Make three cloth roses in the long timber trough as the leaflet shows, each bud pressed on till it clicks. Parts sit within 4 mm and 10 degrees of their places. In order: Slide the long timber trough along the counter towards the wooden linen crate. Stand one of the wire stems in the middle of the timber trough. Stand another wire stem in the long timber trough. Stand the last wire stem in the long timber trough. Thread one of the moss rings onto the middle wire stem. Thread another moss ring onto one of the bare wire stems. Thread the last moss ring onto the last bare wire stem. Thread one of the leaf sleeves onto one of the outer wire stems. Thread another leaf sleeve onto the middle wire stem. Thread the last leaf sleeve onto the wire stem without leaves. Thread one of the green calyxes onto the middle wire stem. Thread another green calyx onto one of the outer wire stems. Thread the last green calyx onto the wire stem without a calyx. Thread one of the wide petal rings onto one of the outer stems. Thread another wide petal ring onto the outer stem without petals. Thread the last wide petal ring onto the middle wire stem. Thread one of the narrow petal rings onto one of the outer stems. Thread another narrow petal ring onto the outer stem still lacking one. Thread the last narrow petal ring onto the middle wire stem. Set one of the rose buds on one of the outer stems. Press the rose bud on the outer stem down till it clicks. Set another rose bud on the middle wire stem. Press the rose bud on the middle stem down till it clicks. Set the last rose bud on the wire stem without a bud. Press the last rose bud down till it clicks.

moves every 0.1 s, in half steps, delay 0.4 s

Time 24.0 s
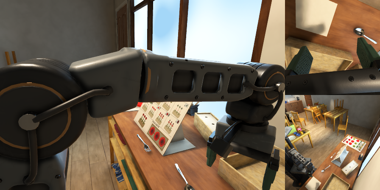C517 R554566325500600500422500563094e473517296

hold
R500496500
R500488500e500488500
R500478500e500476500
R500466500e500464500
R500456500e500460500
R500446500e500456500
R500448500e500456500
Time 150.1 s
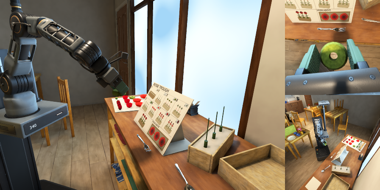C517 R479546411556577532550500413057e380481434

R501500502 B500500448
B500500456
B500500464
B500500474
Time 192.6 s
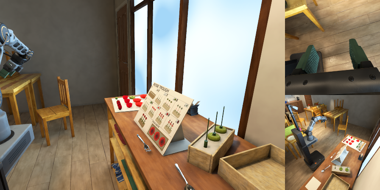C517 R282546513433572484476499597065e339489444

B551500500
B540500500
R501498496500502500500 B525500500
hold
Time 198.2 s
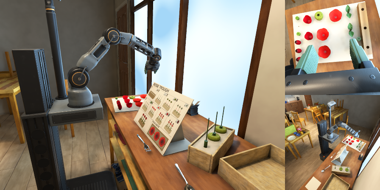C517 R516554587481573566596500528071e455488516

R453564568496520498500
R453566568496518498500
R453566568498518499500
R453566566497518501500
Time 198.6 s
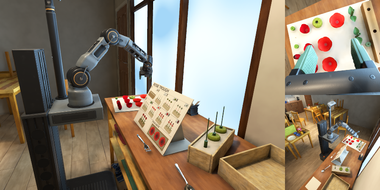C517 R505569603491574567599500513071e450489525

R452564565498518499500
R453564568498518499500
R453566568498518499500
R453566566497518501500
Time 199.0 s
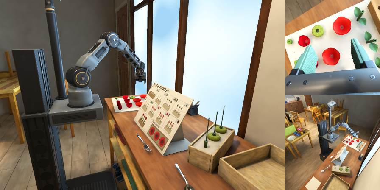C517 R494583617500575566600500500071e448494535

R456564561500516500500
R463560555500514500500
R473552540500510500500
R486540524500506500500
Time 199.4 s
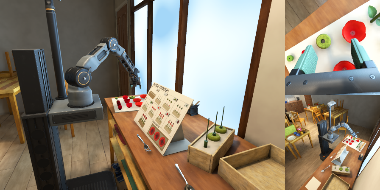C517 R484597631509576564599500487071e444502546

R495522511500504500500
hold
hold
hold
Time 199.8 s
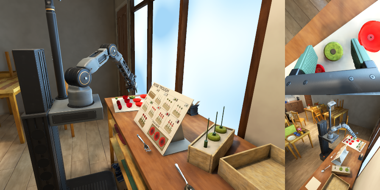C517 R478608640513577563598500479071e442511554

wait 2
R499502502
R497506501
R497510501
R497512501
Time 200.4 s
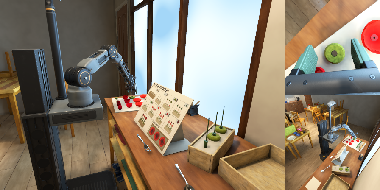C517 R478609640514577563598500478071e441512555

R497512501
R498512499
R501510498
R503510499
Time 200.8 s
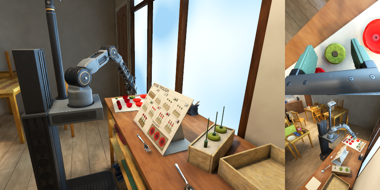C517 R477611641514577563598500478071e441513555

R500510500
R500510500
R500510500
R500510500
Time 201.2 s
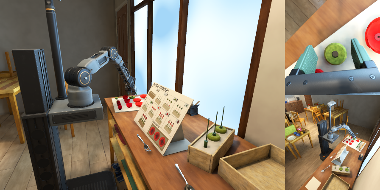C517 R477613641514577563598500478071e442515556

R500510500
R500510500
R500512500
R500512500
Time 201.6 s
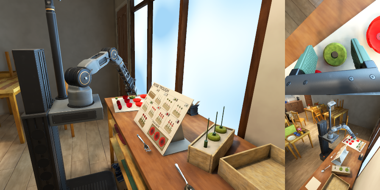C517 R477616641514577563598500478071e442516556

R500510500
R500510500
R500510500
R500510500
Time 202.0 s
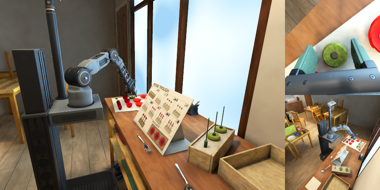C517 R477618641514577563598500478071e442518557

R500506500
hold
hold
R500500500500500500460
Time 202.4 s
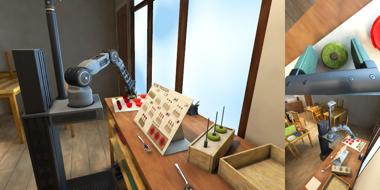C517 R477620641514577563598500478071e443520558

R500500500500500500460
R500500500500500500460
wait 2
R501500498500500500460
R501500498500500500490
R500500500500500500490
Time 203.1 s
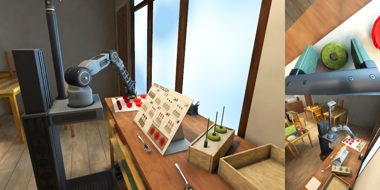C517 R477620641514577563598500478067e443520558

R500500500500500500490
hold
hold
hold
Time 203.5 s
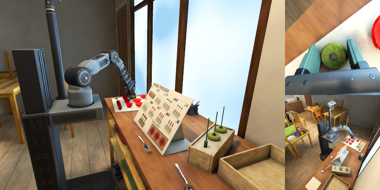C517 R477620641514577563598500478057e443520558

hold
R500474500
R502450496
R505434480500502500500
R514432458500506500500
R524426429500512500500
R532424404500516500500
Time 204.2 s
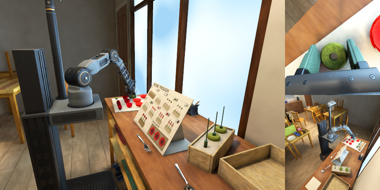C517 R477615641514577563598500478057e442516556

R538424389500518500500
R539426386498518499500
R539428386498520499500
R539428386499520502500
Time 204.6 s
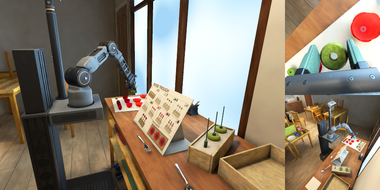C517 R482600628519576562596500471057e441500547

R540428384499520502500
R540428384500520500500
R541426386500520500500
R540426388500520500500
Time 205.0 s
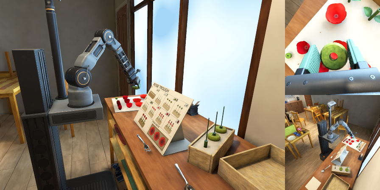C517 R491584604527576559591500458057e439484530

R542428385498520499500
R542430385498520499500
R543436383500520500500
R543444378499520502500
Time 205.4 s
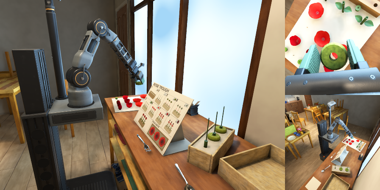C517 R499569581535576555584500446057e432474513

R546452373499520502500
R549460370498520499500
R549472370498520499500
R549480366500522500500
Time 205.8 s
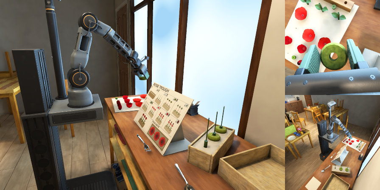C517 R508555556542576550576500435057e423469500

R549488366500522500500
R549496366498520499500
R550500364498520499500
R551500362500520500500
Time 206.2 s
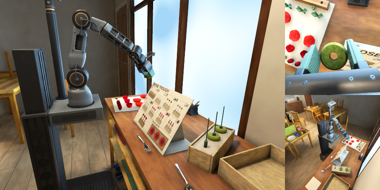C517 R517549532547576544568500426057e420468496

R551500362500520500500
R550500364498520499500
R548500363498520499500
R549500361498520499500
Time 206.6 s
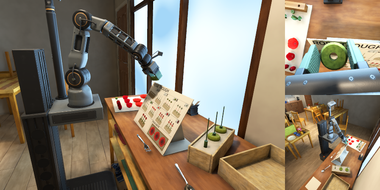C517 R528547501554576536555500416057e426469491

R550500364500520500500
R551500362500520500500
R549500361500520500500
R549502361498520499500
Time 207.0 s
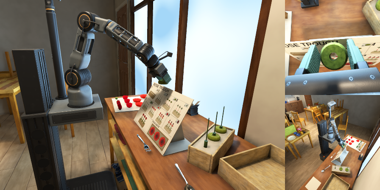C517 R538547473558576528543500410057e435473483

R549502361498520499500
R550504364498520499500
R548512363500522500500
R548528369501524498500
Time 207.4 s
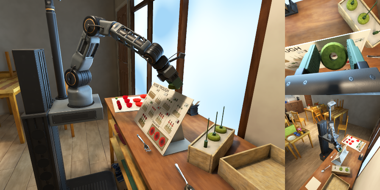C517 R548548444561577520530501405057e446481472

R538560403499522497500
R528584440498520499500
R525576472498514499500
R527554491498508499500
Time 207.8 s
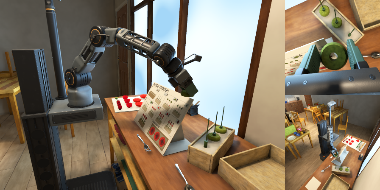C517 R558550417563577511515501401057e457495458

R519528498
hold
hold
hold
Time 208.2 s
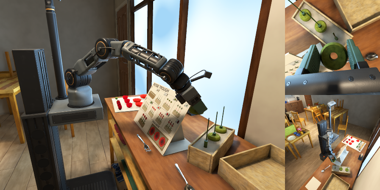C517 R563565409564577504505500400057e463506454

R524500501
R547502501
R559510503
R554516500
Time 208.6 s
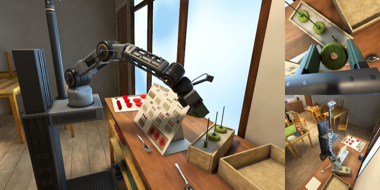C517 R564566409564577503505500400057e463507454

R533530501
R513546500
R503560499
R498570499
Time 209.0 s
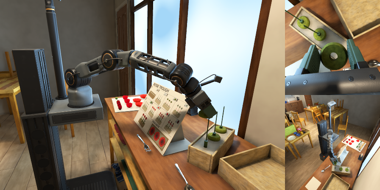C517 R574567409564577503505500400057e470522452

R498576499
R500574500
R500564500500502500500
R500550500
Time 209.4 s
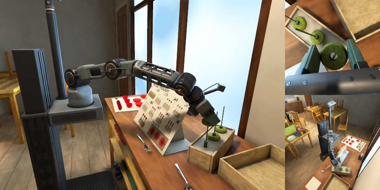C517 R576579409564577503505500400057e472529452

R500528500
hold
hold
hold
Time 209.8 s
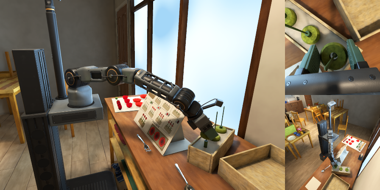C517 R576593409564577503504500400057e473536451

hold
R497504501
R497508501
R497510501
R500512500
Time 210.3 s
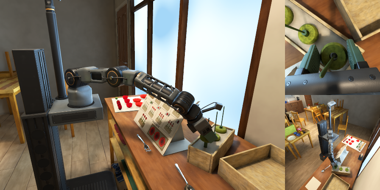C517 R576594409564577503504500400057e473537451

R500512500
R500510500
R500510500
R500510500
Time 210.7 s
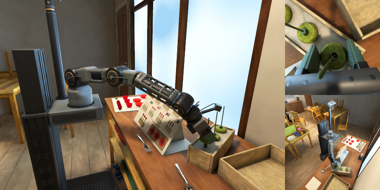C517 R575596409564577503504500400057e473537451

R500512500
R500510500
R500510500
R500510500
